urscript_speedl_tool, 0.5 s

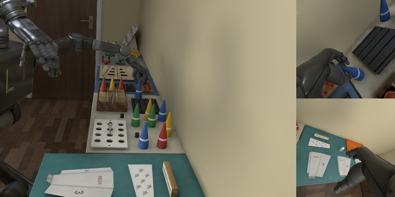R -290 245 761, 0 100 0, 95 0 -32, 96, tips 15 -12 123, 21 106 124, 4 106 125, -13 107 122, -28 104 102. L 2 577 1680, 5 100 -1, -98 5 18, 26, tips 15 -27 125, 24 -68 125, 7 -67 125, -10 -40 66, -21 -39 60. Base. Camera 680, 4 38 93, 99 -10 0

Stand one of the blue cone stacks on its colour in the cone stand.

speedl(in_tool([0.000, 0.000, 0.000, 0.00, 0.00, 0.00]), a=5) # right
rq_move(0) # right
set_thumb([0.000, 0.000, 0.000]) # right
set_index([0.000, 0.000, 0.000]) # right
set_middle([0.000, 0.000, 0.000]) # right
set_ring([0.000, 0.000, 0.000]) # right
set_little([0.000, 0.000, 0.000]) # right
speedl(in_tool([0.000, 0.001, 0.001, 0.00, 0.00, 0.00]), a=5) # left
rq_move(217) # left
set_thumb([0.000, -0.012, 0.000]) # left
set_index([-0.002, 0.013, 0.000]) # left
set_middle([0.000, 0.013, 0.000]) # left
set_ring([0.000, 0.000, 0.000]) # left
set_little([0.000, 0.000, 0.000]) # left
set_base([0.000, 0.000, 0.000])
